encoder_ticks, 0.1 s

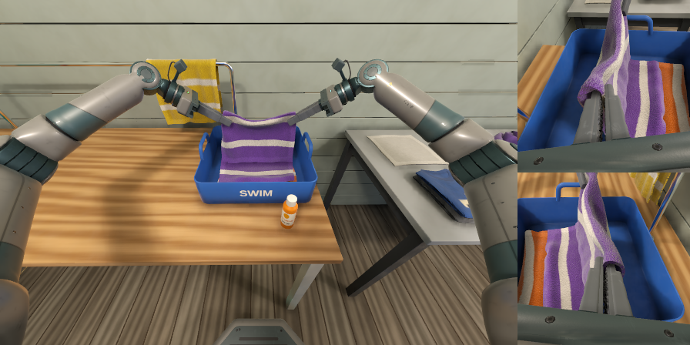R joints 84 41 -64 83 -66 67 -37, 729 -120 211, 18 78 -59, 97 -24 -3, 3. L joints 86 43 -70 86 116 -62 -34, 726 113 210, 21 -78 -59, -96 -28 3, 5. Torso joints 563. Base. Head 0 42. Camera 140 0 494, 74 0 -67, 0 -100 0
2998,2514,1318,2992,1298,2812,1633,3,3032,2532,1250,3024,3365,1347,1656,5,563,0,0,2048,2047,2527

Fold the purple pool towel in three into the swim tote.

3007,2500,1308,2961,1301,2817,1680,0,3044,2517,1238,2993,3367,1333,1707,4,563,0,0,2048,2047,2526
